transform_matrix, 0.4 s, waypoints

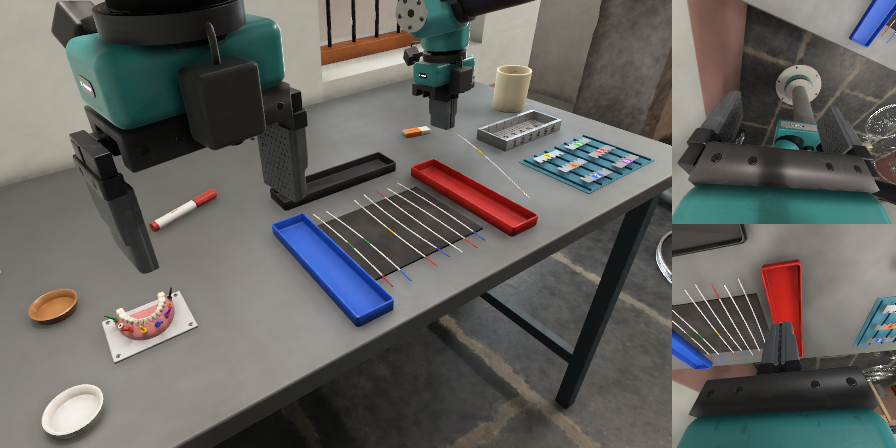R 785 -262 123, -8 1 -100, -11 -99 0, 1. L 560 280 294, 0 0 -100, 0 -100 0, 94. Camera 324 381 445, 63 -53 -57, -66 -75 -4
right matrix: 0.990 -0.112 -0.083 0.785 -0.112 -0.994 0.008 -0.262 -0.084 0.002 -0.996 0.123; gripper: 0.001
left matrix: 1.000 0.000 0.002 0.560 0.000 -1.000 -0.001 0.280 0.002 0.001 -1.000 0.294; gripper: 0.094

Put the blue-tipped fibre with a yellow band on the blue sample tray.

right matrix: 0.990 -0.136 -0.032 0.796 -0.136 -0.991 0.004 -0.121 -0.032 0.000 -0.999 0.136; gripper: 0.003
